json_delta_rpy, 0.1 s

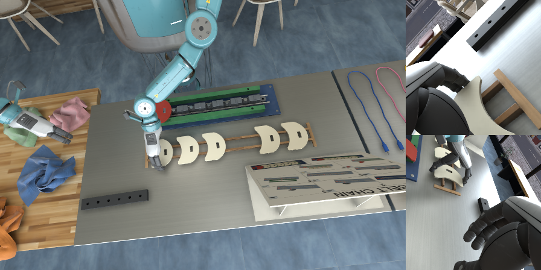R 446 -397 153, 0 0 -100, 59 81 0, 27, tips 15 26 124, 23 68 125, 6 68 125. L 509 -97 15, 0 0 -100, -100 0 0, 96, tips 15 14 121, 21 -110 121, 4 -108 124. Base. Camera 751 121 736, -38 -5 -93, 11 99 -10

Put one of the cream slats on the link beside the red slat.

{"right": {"grip": 0.29}, "left": {"position": {"x": -0.2, "y": 0.4, "z": 0.7}, "grip": 0.97, "middle": {"middle_x": 0.0, "middle_y": 1.0, "middle_z": 0.2}}}
